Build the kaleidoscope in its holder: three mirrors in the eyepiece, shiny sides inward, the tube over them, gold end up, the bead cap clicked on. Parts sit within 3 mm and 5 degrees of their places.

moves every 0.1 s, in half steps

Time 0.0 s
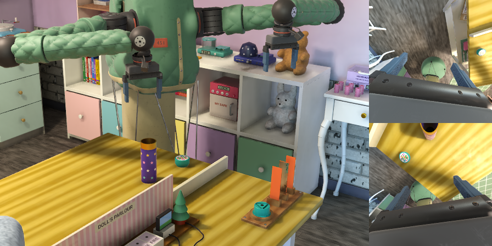C522 R465657707500600500408500460110e342619729 L591638743500600500408500460110e659598848

R501496503 L501498503
B502501500
B506502500
B512505500
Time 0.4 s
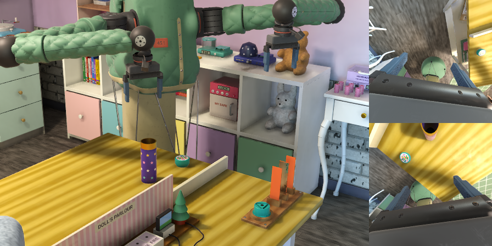C522 R466657707500600500408500460110e343619729 L592637742500600500408500460110e660598847

B518507500
L503500499 B524510500
B529511500
B532513500
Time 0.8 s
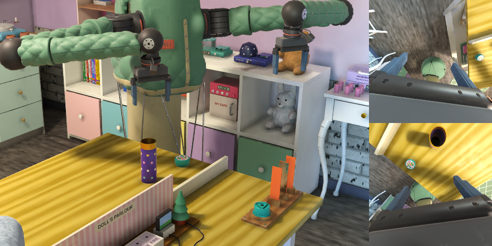C522 R474657698500600500408500460110e350619721 L600638733500600500408500460110e667599840

B534514500
B534514500
B535514500
B533513500
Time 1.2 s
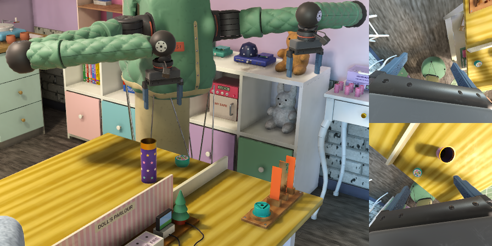C522 R485657688500600500408500460110e360619711 L611638723500600500408500460110e677598829

B530512500
B526510500
B521508500
B515506500
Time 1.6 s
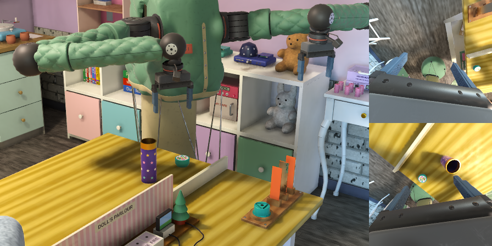C522 R492657680500600500408500460110e368619703 L618638715500600500408500460110e686598821

B509504500
hold
hold
hold
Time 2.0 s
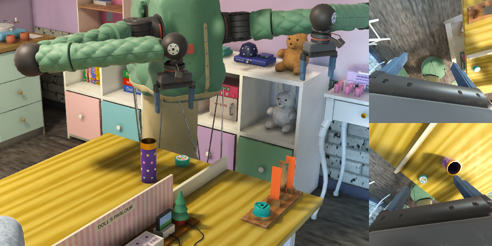C522 R493657680500600500408500460110e370619701 L619637715500600500408500460110e688598820

hold
hold
hold
hold
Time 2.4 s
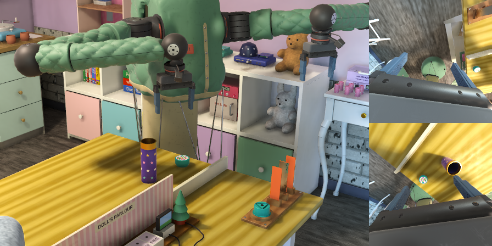C522 R493657679500600500408500460110e370619701 L619638714500600500408500460110e687598819

hold
R517502492500496500460
R540508478500492500460
R564516463500488500460
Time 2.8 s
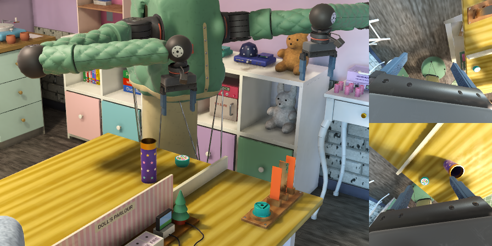C522 R499659676500600501410500457082e374619699 L619638714500600500408500460110e687598820

R580520454500486500460 L502500501
R587522449500484500460
R590522448498482499463e594510453
R588522447498482499500
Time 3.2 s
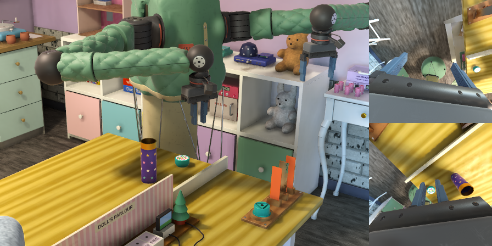C522 R516664665500600501415500447024e390622689 L619638714500600500408500460110e687598820

R589522446498482499500
R589526446498482499500
R592524445498482499500
R588522447497484501500
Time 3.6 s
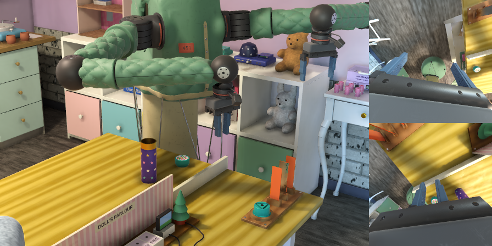C522 R535669653500600501423500436024e409624682 L619638714500600500408500460110e687598820

R588522447498482499500
R589520446498482499500
R588522445498482499500
R591522444498482499500
